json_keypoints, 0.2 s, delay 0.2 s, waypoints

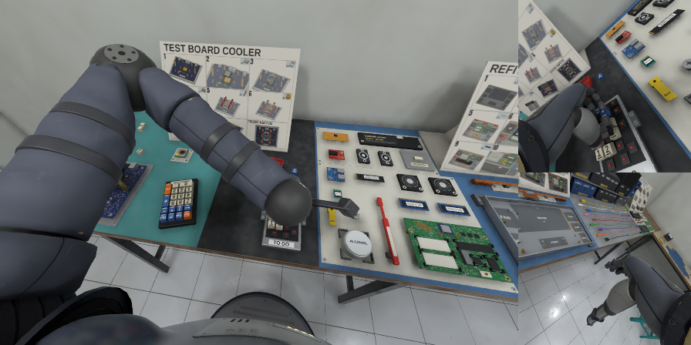R 109 -700 1007, 0 0 -100, 53 -85 0, 96, tips 15 -12 123, 21 106 124, 4 106 125, -13 107 122, -28 104 102. L 388 -21 877, 0 0 -100, -100 -1 0, 5, tips 18 -33 106, 19 -60 108, 6 -44 65, -10 -42 58, -22 -41 52. Base. Camera 125 12 1336, 61 10 -78, 16 -99 0
{"right": {"points": [109.2, -700.5, 1127.0, 78.4, -651.2, 1007.0, 139.7, -749.7, 1007.0], "thumb": [15.0, -12.0, 123.1], "index": [21.1, 105.7, 124.2], "middle": [4.0, 106.3, 125.3], "ring": [-12.5, 106.7, 121.6], "little": [-28.2, 104.4, 102.2]}, "left": {"points": [387.3, -21.0, 997.2, 375.4, -21.2, 877.2, 400.2, -20.9, 877.3], "thumb": [17.8, -32.5, 106.2], "index": [18.7, -60.4, 107.9], "middle": [6.3, -44.2, 64.7], "ring": [-10.3, -41.8, 57.6], "little": [-21.7, -41.1, 52.0]}, "base": [0.0, 0.0, 0.000]}

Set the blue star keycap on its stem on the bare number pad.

{"right": {"points": [108.5, -699.8, 1127.0, 77.7, -650.8, 1006.9, 139.5, -748.9, 1007.0]}, "left": {"points": [379.7, -20.9, 1004.9, 363.5, -20.5, 885.0, 395.1, -20.2, 884.9], "thumb": [17.7, -27.3, 106.3], "index": [18.4, -65.6, 107.5], "middle": [6.3, -44.2, 64.6], "ring": [-10.6, -41.6, 57.6], "little": [-21.0, -40.3, 52.6]}}
